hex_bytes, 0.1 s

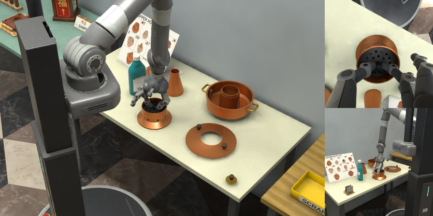R -36 1465 1788, -8 100 4, -93 -9 37, 13, tips 0 -20 175, 30 95 176, 0 17 178, -30 95 176. Base. Camera 1546, 0 64 77, 100 0 0

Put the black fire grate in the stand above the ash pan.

7FD8007C1800800800DA880080080080084F7D080080D80380084F7D0800800800
